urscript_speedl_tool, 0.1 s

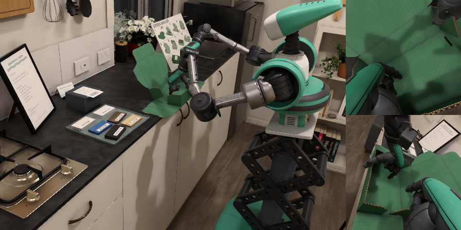R 119 615 1747, -4 99 -12, -73 -11 -68, 71, tips 15 -12 122, 15 105 124, 6 44 74, -10 40 66, -22 39 60. L 77 698 1583, 30 95 -9, 90 -31 -29, 66, tips 17 9 122, 16 -100 125, 6 -44 74, -10 -40 66, -21 -39 60. Base. Camera 1631, 3 46 89, 100 -6 0

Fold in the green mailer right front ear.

speedl(in_tool([0.012, 0.020, 0.006, -0.45, 0.24, -0.52]), a=5) # right
rq_move(66) # right
set_thumb([0.000, 0.000, 0.000]) # right
set_index([0.000, 0.000, 0.000]) # right
set_middle([0.000, 0.000, 0.000]) # right
set_ring([0.000, 0.000, 0.000]) # right
set_little([0.000, 0.000, 0.000]) # right
speedl(in_tool([0.000, 0.000, 0.000, 0.00, 0.00, 0.00]), a=5) # left
rq_move(120) # left
set_thumb([0.000, 0.000, 0.000]) # left
set_index([0.000, 0.000, 0.000]) # left
set_middle([0.000, 0.000, 0.000]) # left
set_ring([0.000, 0.000, 0.000]) # left
set_little([0.000, 0.000, 0.000]) # left
set_base([0.000, 0.000, 0.00])
